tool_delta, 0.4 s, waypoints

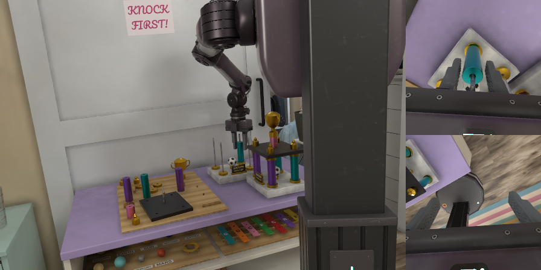R 495 124 1095, 0 100 0, 99 0 -12, 110. L 131 351 1352, 0 100 1, 79 1 -62, 38. Base. Camera 459, -2 21 98, 100 9 0

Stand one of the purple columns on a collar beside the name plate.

R500500500 L488497410500499499500 B500500500
